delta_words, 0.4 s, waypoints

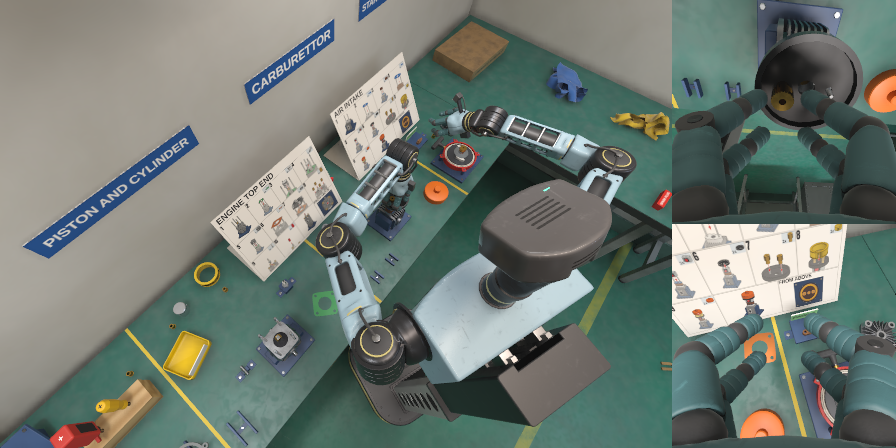R 354 892 828, -43 67 61, 82 0 57, 32, tips 19 -24 131, 19 24 131, -19 24 131, -19 -24 131. L 200 952 553, 10 99 -7, 58 0 81, 26, tips 18 21 131, 19 -21 131, -19 -20 131, -19 21 131. Base. Camera 1144, 0 90 44, 100 0 0

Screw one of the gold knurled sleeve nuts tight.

R right 0 open 1t500500500i500501500m500500500r500500500 L right 1 up 1 away 17 ccw 58 close 2t500497500i500502500m500502500r500498500 B500500500
